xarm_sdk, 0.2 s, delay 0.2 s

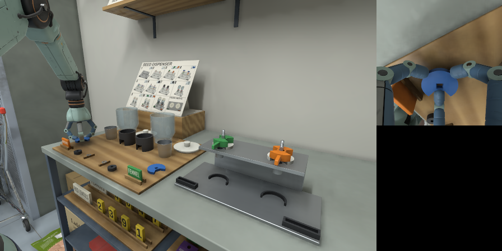R 412 404 23, 0 -1 -100, 54 -84 1, 38, tips 0 -26 133, 24 13 132, -23 14 132. Base. Camera 15 -434 311, 80 54 -26, 56 -83 0
arm.set_servo_cartesian([412.1, 403.6, 23.1, 179.6, 0.2, 32.5])
arm.set_gripper_position(225)
arm.move_thumb(0.0, -26.3, 132.7)
arm.move_index(23.6, 13.0, 132.2)
arm.move_middle(-23.4, 13.6, 131.8)
base.move(0.0, 0.0, 0.0)

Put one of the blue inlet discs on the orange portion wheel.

arm.set_servo_cartesian([419.3, 308.2, 64.9, 179.8, 0.6, 46.8])
arm.set_gripper_position(137)
arm.move_thumb(0.0, -20.8, 130.1)
arm.move_index(14.6, 8.7, 127.9)
arm.move_middle(-14.9, 8.7, 127.6)
base.move(-0.2, 0.1, 0.0)
